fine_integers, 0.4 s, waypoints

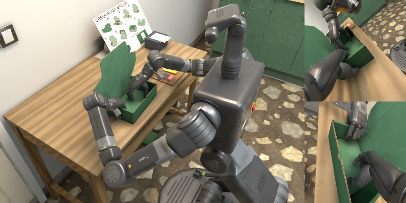R 455 -47 867, -2 -1 -100, 62 79 -2, 48, tips 16 15 125, 21 78 126, 4 78 125, -12 78 122, -28 81 109. L 455 116 865, 0 -8 -100, 1 100 -8, 4, tips 16 -44 124, 21 -63 125, 4 -63 125, -12 -62 122, -27 -67 109. Base. Camera -132 748 1767, 39 -61 -69, -84 -53 0
45537,-4682,86747,-10217,-29522,222,4824,1561,1479,12487,2095,7785,12560,401,7821,12524,-1247,7803,12160,-2777,8052,10902,45490,11569,86480,-126,-31343,1331,412,1586,-4392,12358,2072,-6335,12492,393,-6272,12460,-1200,-6180,12182,-2727,-6690,10932,0,0,0

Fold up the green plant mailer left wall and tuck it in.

45192,-4242,86945,-10236,-29585,253,4825,1550,1512,12485,2096,7832,12563,404,7819,12521,-1242,7769,12164,-2768,8096,10899,45147,11983,86577,-108,-31389,1396,0,1530,-6248,11529,2044,-5221,12157,413,-5814,12312,-1169,-5900,12090,-2717,-6674,10931,-128,125,0
